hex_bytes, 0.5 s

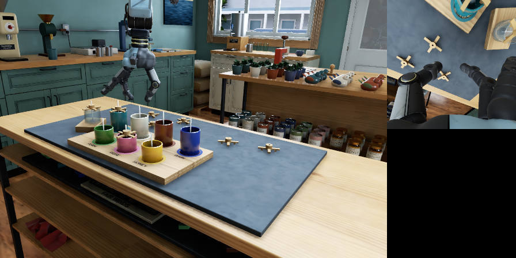R -197 245 1086, -4 100 -1, -99 -4 11, 41, tips 0 -34 176, 30 122 160, 0 31 178, -30 125 157. Camera 365, 1 32 95, 100 -3 0

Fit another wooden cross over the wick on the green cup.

4037279E78047E49EEB9C800800800800800800800800800800800800
